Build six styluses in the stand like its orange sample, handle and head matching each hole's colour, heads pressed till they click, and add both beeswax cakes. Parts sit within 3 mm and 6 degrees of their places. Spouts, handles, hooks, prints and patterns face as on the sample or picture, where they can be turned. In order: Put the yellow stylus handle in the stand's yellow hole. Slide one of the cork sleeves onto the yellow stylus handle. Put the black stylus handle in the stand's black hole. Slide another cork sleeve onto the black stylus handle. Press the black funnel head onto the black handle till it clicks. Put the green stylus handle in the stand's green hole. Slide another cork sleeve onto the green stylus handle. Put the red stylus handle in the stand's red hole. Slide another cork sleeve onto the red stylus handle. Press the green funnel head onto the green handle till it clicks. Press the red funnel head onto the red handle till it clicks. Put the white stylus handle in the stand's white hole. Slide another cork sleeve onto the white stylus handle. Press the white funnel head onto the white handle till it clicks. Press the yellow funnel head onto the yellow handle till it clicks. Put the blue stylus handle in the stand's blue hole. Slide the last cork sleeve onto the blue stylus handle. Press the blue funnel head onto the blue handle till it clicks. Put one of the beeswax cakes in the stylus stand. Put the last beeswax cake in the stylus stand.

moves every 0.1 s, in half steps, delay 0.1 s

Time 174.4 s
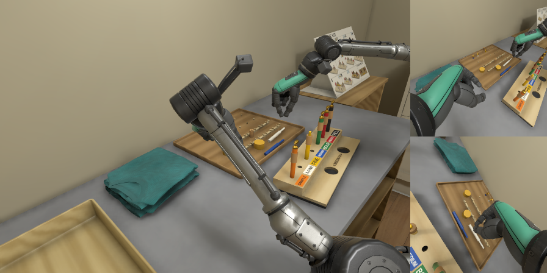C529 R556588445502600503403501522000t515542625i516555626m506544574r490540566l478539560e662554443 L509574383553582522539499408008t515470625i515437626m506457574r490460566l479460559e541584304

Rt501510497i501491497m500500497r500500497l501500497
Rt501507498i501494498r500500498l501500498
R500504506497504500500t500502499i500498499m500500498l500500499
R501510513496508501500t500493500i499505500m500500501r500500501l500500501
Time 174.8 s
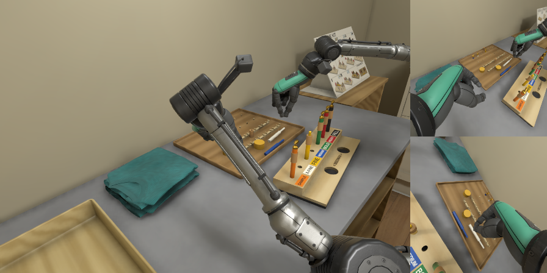C529 R556588445502600503403501523000t515543625i516554626m506544571r490540564l479539558e662554443 L509574383553582522539499408008t515470625i515437626m506457574r490460566l479460559e541584304

R502516520491514503500t500487500i499510500m500500503r500500502l500500502
R502520526487518504500
R502526531484522507500
R504530535484526507500
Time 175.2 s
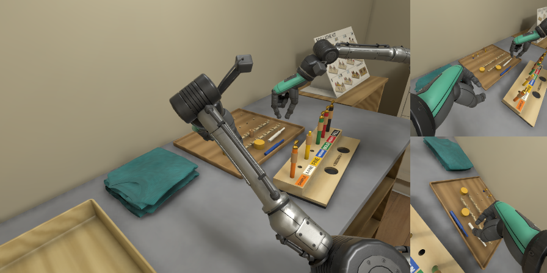C529 R556592449500600496405501532005t515533625i516561626m506544574r490540566l479539559e663556445 L509574383553582522539499408008t515470625i515437626m506457574r490460566l479460559e541584304

R502532537483528508500
R502532537484528510500
R505532537484526510500
R505528534486526511500e517512514
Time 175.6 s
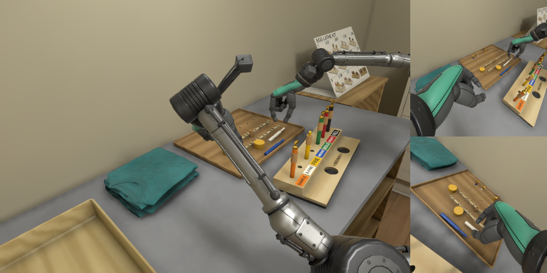C529 R556600457490598484415500552009t515530625i515563626m506544574r490540566l479539559e667561449 L509574383553582522539499408008t515470625i515437626m506457574r490460566l479460559e541584304

R504528530487524510500e515508510
R502524523490518507500e513508507
R503524514494512506500e510510507
R501522507497506503500e504506504
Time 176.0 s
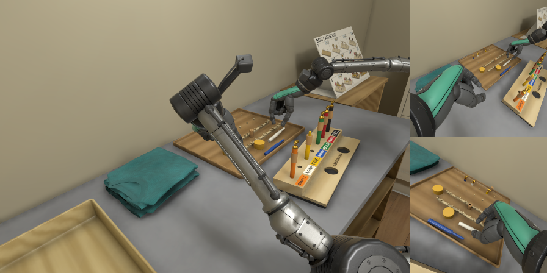C529 R556605462482596477423500564009t515530625i515563626m506544574r490540566l479539559e669563451 L509574383553582522539499408008t515470625i515437626m506457574r490460566l479460559e541584304

R500512500e500500500
Re500502500
hold
hold
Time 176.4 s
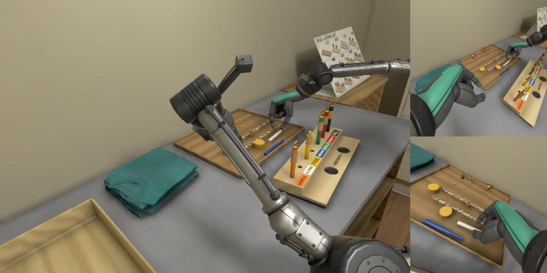C529 R556608463480595477425500566009t515530625i515563626m506544574r490540566l479539559e670564451 L509574383553582522539499408008t515470625i515437626m506457574r490460566l479460559e541585304

R503512500
R503526497501500501500
R501532499
R501528499
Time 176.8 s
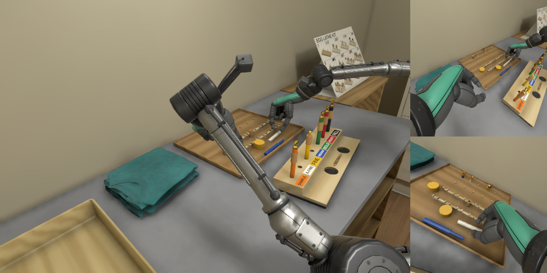C529 R556611463480595477425500566009t515530625i515563626m506544574r490540566l479539559e670565452 L509574383553582522539499408008t515470625i515437626m506457574r490460566l479460559e541585304

R503522500
R503516500
R500508500
hold
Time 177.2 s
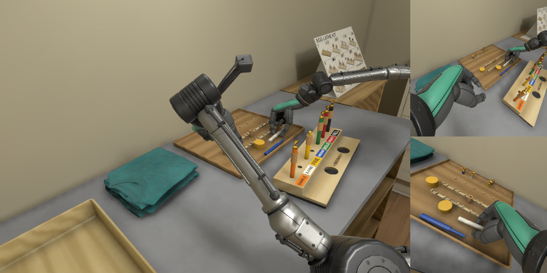C529 R557616463479595477425499566009t515530625i515563626m506544574r490540566l479539559e670567453 L509574383553582522539499408008t515470625i515437626m506457574r490460566l479460559e541584304

hold
hold
R500504500t500505500i500496500
R500506500t500507500i500493500
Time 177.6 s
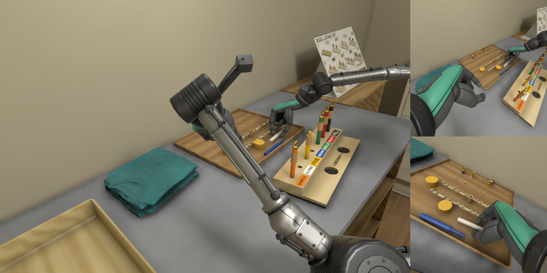C529 R556616463479595477425500566009t515530625i515563626m506544574r490540566l479539559e670567453 L509574383553582522539499408008t515470625i515437626m506457574r490460566l479460559e541585304

Ri501493500
Rt500508499i501493499
Rt500508499i501493499
Rt500506498i501495498
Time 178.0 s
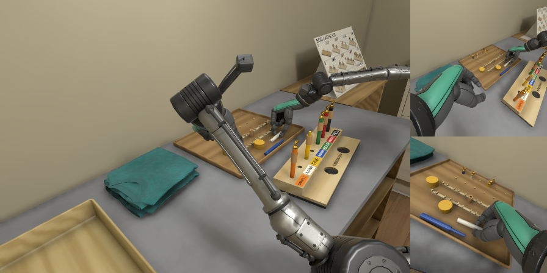C529 R557616463479595477425499566002t515533625i516557626m506544574r490540566l479539559e670567453 L509574383553582522539500408008t515470625i515437626m506457574r490460566l479460559e541585304

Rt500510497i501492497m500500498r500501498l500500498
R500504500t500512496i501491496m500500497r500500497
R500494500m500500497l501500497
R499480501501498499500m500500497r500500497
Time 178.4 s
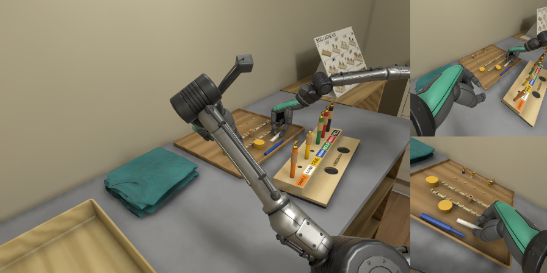C529 R557616463480595477425500566000t515534625i516555625m506544572r490540564l479539558e670567453 L509574383553582522539499408008t515470625i515437626m506457574r490460566l479460559e541585304

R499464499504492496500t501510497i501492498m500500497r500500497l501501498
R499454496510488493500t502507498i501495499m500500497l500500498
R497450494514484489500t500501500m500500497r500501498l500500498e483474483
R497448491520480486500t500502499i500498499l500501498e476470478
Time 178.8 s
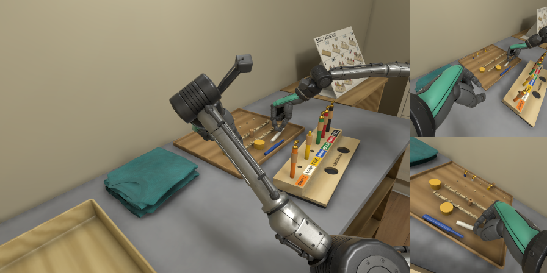C529 R556608463485597481421500561000t515540623i517552625m507544569r491540561l479540555e668563450 L509574383553582522539499408008t515470625i515437626m506457574r490460566l479460559e541584304

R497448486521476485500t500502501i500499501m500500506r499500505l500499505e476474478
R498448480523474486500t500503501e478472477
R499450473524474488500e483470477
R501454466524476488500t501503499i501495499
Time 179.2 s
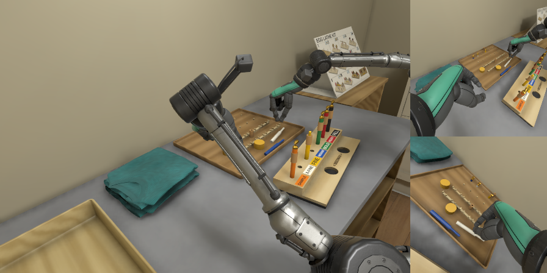C529 R556598461496600493412500548000t515540625i516553626m507544572r490540564l479539558e664559447 L509574383553582522539500408008t515470625i515437626m506457574r490460566l479460559e541584304

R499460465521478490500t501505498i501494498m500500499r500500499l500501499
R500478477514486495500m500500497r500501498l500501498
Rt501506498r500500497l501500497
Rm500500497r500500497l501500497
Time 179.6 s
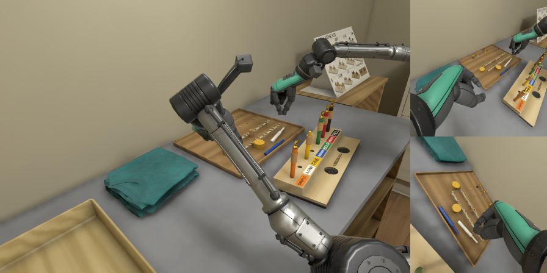C529 R557591455503600509406500534000t515540625i517551625m507544572r490541564l478540558e662554443 L509574383553582522539500408008t515470625i515437626m506457574r490460566l479460559e541584304

Rm500500497r500500498
R501502501496502501500t500502499i500499499m500500499l500501500
R501506504491504503500t500494500i499508501m500500502r500500502l500500502
R501514510486508505500t500489500i498514500m500500505l500499503
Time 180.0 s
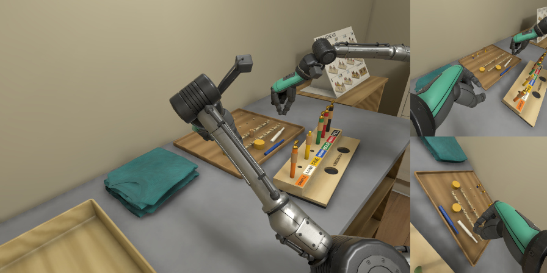C529 R557591455503600508406500534000t515540624i517551625m507544569r490540562l479540556e662554443 L509574383553582522539499408008t515470625i515437626m506457574r490460566l479460559e541584304

R501518516480510508500t500489500
R504522518477514511500r500500502l500500502
R504526518473516512500r500500502
R502526520471516514500
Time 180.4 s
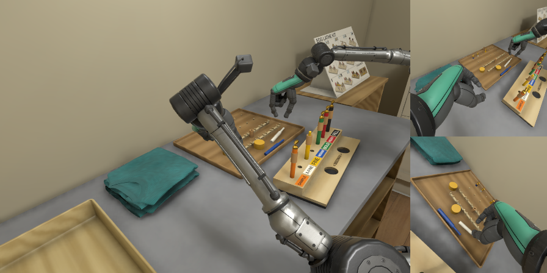C529 R557595457497600494409500541010t515529624i515564625m507544574r490540564l478539559e664558447 L509574383553582522539499408008t515470625i515437626m506457574r490460566l479460559e541584304

R502528520471516516500
R504528518471516516500
R504526518473514515500e527528519
R504524516477512514500e525520515
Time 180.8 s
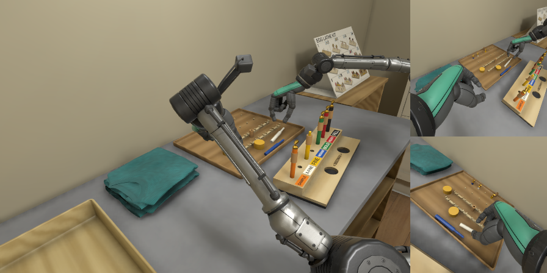C529 R557602461483594472415500553011t515528624i515565625m507544574r490540566l478539560e671567453 L509574383553582522539499408008t515470625i515437626m506457574r490460566l479460559e541584304

R504524513481512512500
R501524507487508510500
R500522503494504506500
R501514501
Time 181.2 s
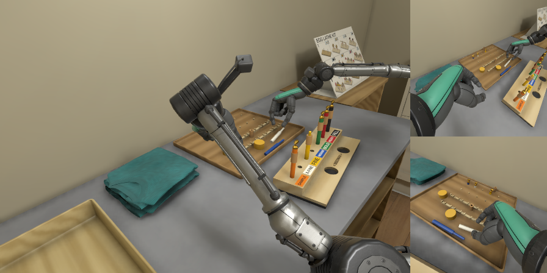C529 R557607463473589462419500558011t515528624i515565625m507544574r490540566l478539560e674570455 L509574383553582522539499408008t515470625i515437626m506457574r490460566l479460559e541584304

hold
hold
hold
R499512499
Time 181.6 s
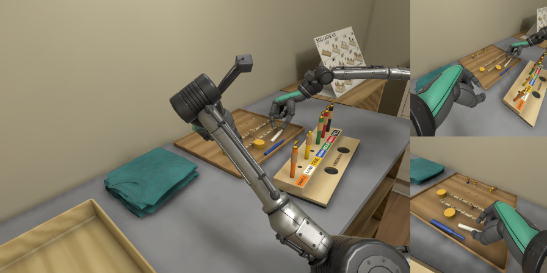C529 R557608463472588462419500559011t515528624i515565625m507544574r490540566l478539560e674571455 L509574383553582522539499408008t515470625i515437626m506457574r490460566l479460559e541584304

R499526499
R500532497
R501528499499500501500
R501522501
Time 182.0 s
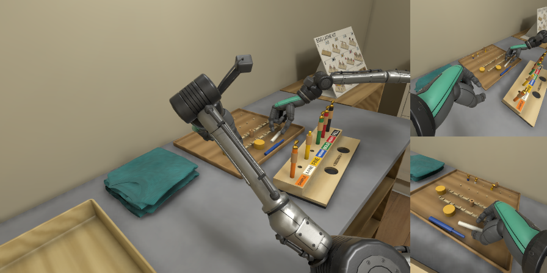C529 R556613463472588462419500559011t515528624i515565625m507544574r490540566l478539560e674573455 L509574383553582522539499408008t515470625i515437626m506457574r490460566l479460559e541584304

R501516501
R500506500
hold
hold
Rt500503500i500497500
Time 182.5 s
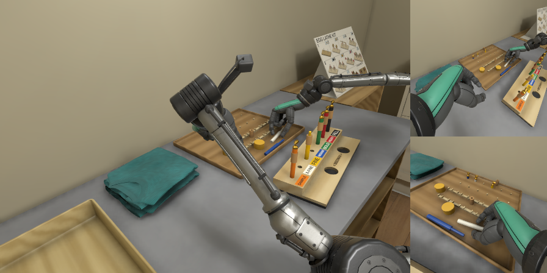C529 R557616463472588462419500559011t515528624i515565625m507544574r490540566l478539560e674574456 L509574383553582522539499408008t515470625i515437626m506457574r490460566l479460559e541584304

Rt500505500i501495500
Ri501495500
Rt500505500i501495500
Rt499505500i500495500
Rt499505500i500495500
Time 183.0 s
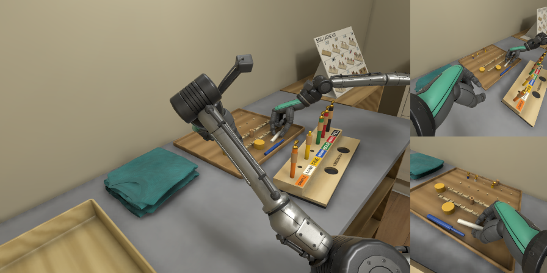C529 R557616463472588462419500559004t516532625i516559626m507544574r490540566l478539560e674574456 L509574383553582522539499408008t515470625i515437626m506457574r490460566l479460559e541584304

Rt499506500i500494500
Rt499504499i500497499
R500504500t500506498i501495498m500499497r500500498l501500498
Rm500500497r500500497
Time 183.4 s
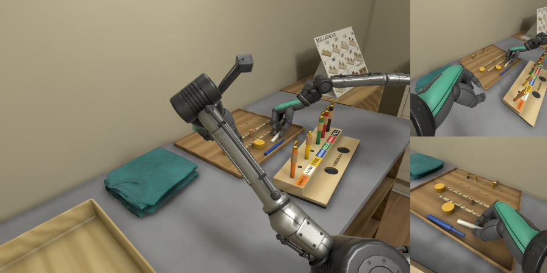C529 R557616463472588462419500559001t516534625i516556626m507544574r490540566l478539560e674574456 L509574383553582522539499408008t515470625i515437626m506457574r490460566l479460559e541584304

Rt499509498i501492498m500500497l501500497
Rm500500497r500500497
Rm500500497l500500498
R500502500
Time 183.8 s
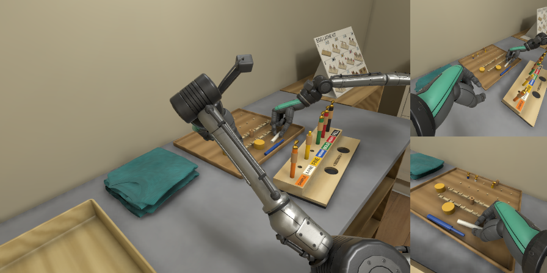C529 R557616463472588462419500559000t516534625i516556626m507544570r490540562l479539557e674574456 L509574383553582522539500408008t515470625i515437626m506457574r490460566l479460559e541584304

R500496500501500499500m500500498r500501498l500501498
R500486500501498499500
R500476500503496497500t500508498i501494498
R499468499504494496500i501493498
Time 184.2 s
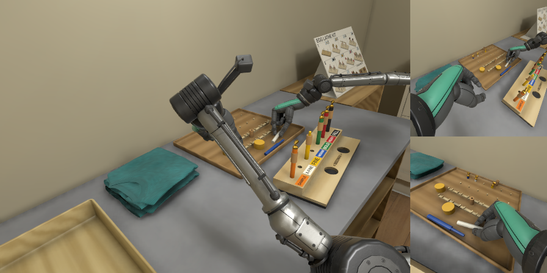C529 R557615463473588462419500558000t515535625i516556626m507544568r490541560l479540555e674574456 L509574383553582522539499408008t515470625i515437626m506457574r490460566l479460559e541584304

R499460496509490494500t502507498
R499456499513486493500e483476488
R499450499519480490500e473470484
R497444497521476488500e468468478
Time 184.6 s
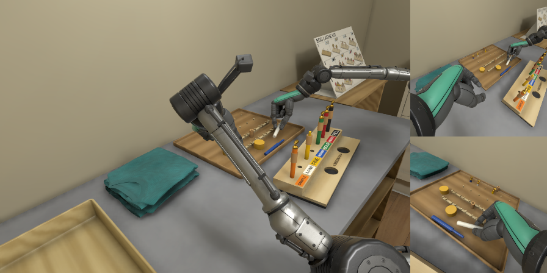C529 R557607463479592466415500552000t515535625i516556626m507544568r490541560l479540554e671570454 L509574383553582522539499408008t515470625i515437626m506457574r490460566l479460559e541584304

R497442491524474488500
R497440486524474491500
R498444480524474491500
R499448473524474491500
